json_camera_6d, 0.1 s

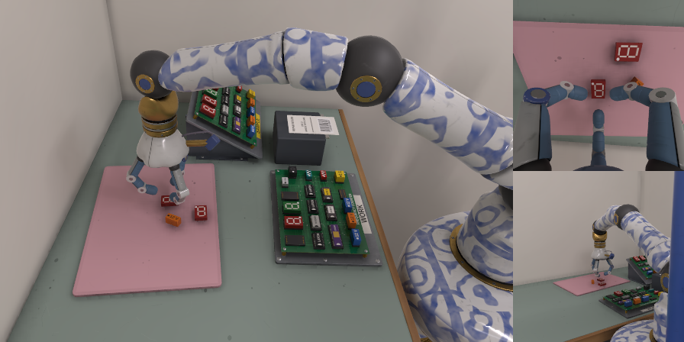R -174 42 817, -5 78 63, -37 57 -73, 36, tips 0 -26 133, 22 13 133, -23 13 133. Base. Camera 594, 6 -77 -63
{"arm": {"position": [-0.174, 0.042, 0.817], "rotation": [0.929, 0.268, -0.255, -0.367, 0.572, -0.734], "gripper": 0.036, "thumb": [0.000, -0.026, 0.133], "index": [0.022, 0.013, 0.133], "middle": [-0.023, 0.013, 0.133]}, "base": [0.000, 0.000, 0.000]}

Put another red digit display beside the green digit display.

{"arm": {"position": [-0.177, 0.044, 0.818], "rotation": [0.928, 0.270, -0.257, -0.370, 0.571, -0.733], "gripper": 0.036, "thumb": [0.000, -0.026, 0.134], "index": [0.022, 0.014, 0.133], "middle": [-0.023, 0.013, 0.133]}, "base": [0.000, 0.000, 0.000]}
